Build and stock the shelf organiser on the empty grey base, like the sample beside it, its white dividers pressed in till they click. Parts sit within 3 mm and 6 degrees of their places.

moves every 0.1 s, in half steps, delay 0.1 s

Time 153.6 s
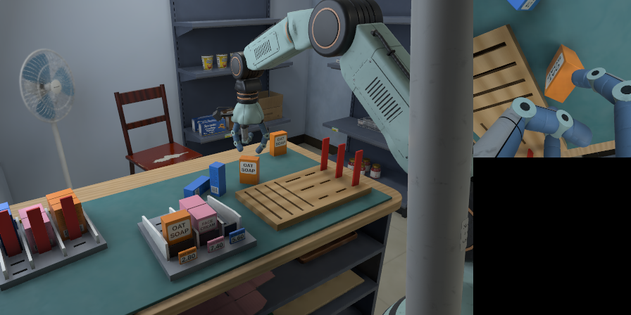C523 R506596490500600500530500595049t500529603i530517647m471517647e549507419

Ri512507500m487507500
hold
Rm496502500
hold
hold
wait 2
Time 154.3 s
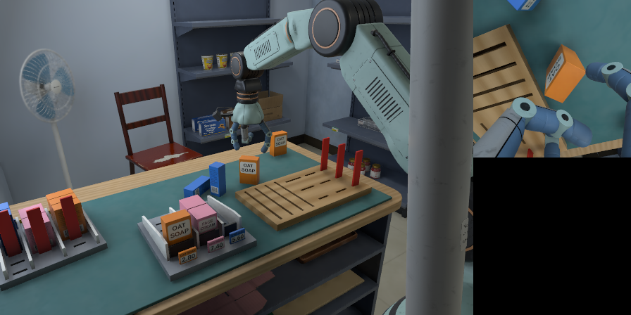C523 R506596490500600500530500595067t500529603i541524647m458524647e549507419

hold
R498506498500498500500
R498516498500496500500t500500499
R498526498500496500500
R498532498
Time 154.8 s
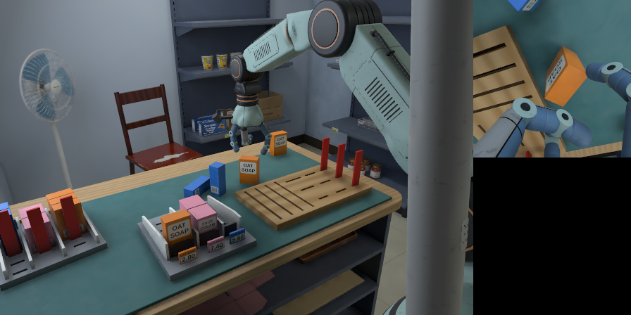C523 R505598489500600500528500596067t500529602i541524647m458524647e549507420

R498528498
R500520500t500500501
R502510500
hold
R500500500t500500499
